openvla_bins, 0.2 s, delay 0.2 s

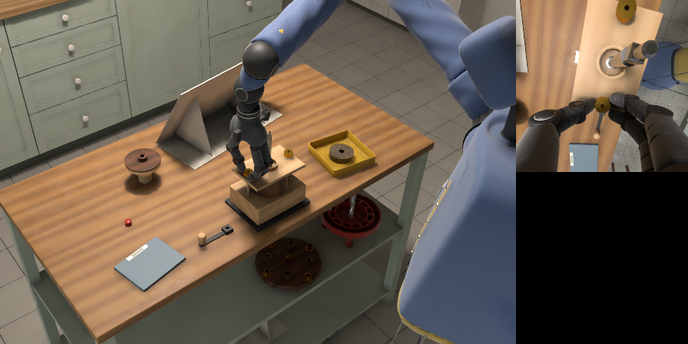R -27 -8 1718, -2 76 65, 74 44 -50, 24, tips 0 -24 176, 15 23 177, -15 22 177. Camera 2122, 1 -76 -64

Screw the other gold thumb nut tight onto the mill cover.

128 129 128 129 71 79 35 128 129 128 128 128 128 128 128 128
